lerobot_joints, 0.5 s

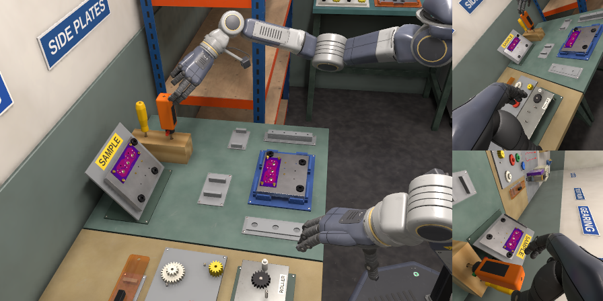R joints 48 71 -47 51 80 -62 -99, 709 -415 244, 67 -27 -70, 37 93 0, 66, tips 15 7 124, 24 88 125, 6 88 125, -9 41 66, -21 39 59. L joints 33 51 -19 99 57 -116 -28, 480 220 253, 0 0 -100, -62 78 0, 96, tips 15 12 123, 21 -106 124, 4 -106 125, -13 -107 122, -28 -104 102. Torso joints 586. Base. Camera 722 635 864, -10 -77 -63, -98 17 -6
{"right_j1.pos": 47.8, "right_j2.pos": 71.2, "right_j3.pos": -46.6, "right_j4.pos": 51.2, "right_j5.pos": 79.9, "right_j6.pos": -61.7, "right_j7.pos": -98.9, "right_grip.pos": 69, "right_thumb_x.pos": 15.4, "right_thumb_y.pos": 6.6, "right_thumb_z.pos": 124.1, "right_index_x.pos": 23.6, "right_index_y.pos": 87.6, "right_index_z.pos": 125.1, "right_middle_x.pos": 6.4, "right_middle_y.pos": 87.7, "right_middle_z.pos": 125.4, "right_ring_x.pos": -9.5, "right_ring_y.pos": 40.6, "right_ring_z.pos": 65.7, "right_little_x.pos": -21.0, "right_little_y.pos": 39.1, "right_little_z.pos": 59.3, "left_j1.pos": 32.6, "left_j2.pos": 51.1, "left_j3.pos": -19.2, "left_j4.pos": 99.1, "left_j5.pos": 57.3, "left_j6.pos": -115.6, "left_j7.pos": -28.3, "left_grip.pos": 100, "left_thumb_x.pos": 15.0, "left_thumb_y.pos": 12.0, "left_thumb_z.pos": 123.1, "left_index_x.pos": 21.1, "left_index_y.pos": -105.7, "left_index_z.pos": 124.2, "left_middle_x.pos": 4.0, "left_middle_y.pos": -106.2, "left_middle_z.pos": 125.3, "left_ring_x.pos": -12.5, "left_ring_y.pos": -106.9, "left_ring_z.pos": 121.5, "left_little_x.pos": -28.1, "left_little_y.pos": -104.4, "left_little_z.pos": 102.2, "t1.pos": 585.8, "forward.pos": 0.0, "left.pos": 0.0, "turn_left.pos": 0.0}

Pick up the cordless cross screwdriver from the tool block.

{"right_j1.pos": 41.9, "right_j2.pos": 72.7, "right_j3.pos": -44.3, "right_j4.pos": 37.2, "right_j5.pos": 82.0, "right_j6.pos": -58.4, "right_j7.pos": -109.0, "right_grip.pos": 45, "right_thumb_x.pos": 15.5, "right_thumb_y.pos": 18.8, "right_thumb_z.pos": 123.7, "right_index_x.pos": 23.5, "right_index_y.pos": 77.9, "right_index_z.pos": 125.1, "right_middle_x.pos": 6.3, "right_middle_y.pos": 79.6, "right_middle_z.pos": 124.9, "right_ring_x.pos": -10.0, "right_ring_y.pos": 40.6, "right_ring_z.pos": 64.7, "right_little_x.pos": -20.8, "right_little_y.pos": 39.2, "right_little_z.pos": 59.4, "left_j1.pos": 32.6, "left_j2.pos": 51.1, "left_j3.pos": -19.2, "left_j4.pos": 99.1, "left_j5.pos": 57.3, "left_j6.pos": -115.6, "left_j7.pos": -28.3, "left_grip.pos": 100, "left_thumb_x.pos": 15.0, "left_thumb_y.pos": 12.0, "left_thumb_z.pos": 123.1, "left_index_x.pos": 21.1, "left_index_y.pos": -105.7, "left_index_z.pos": 124.2, "left_middle_x.pos": 4.0, "left_middle_y.pos": -106.2, "left_middle_z.pos": 125.3, "left_ring_x.pos": -12.6, "left_ring_y.pos": -106.9, "left_ring_z.pos": 121.5, "left_little_x.pos": -28.2, "left_little_y.pos": -104.4, "left_little_z.pos": 102.2, "t1.pos": 585.8, "forward.pos": 0.1, "left.pos": 0.1, "turn_left.pos": 0.0}
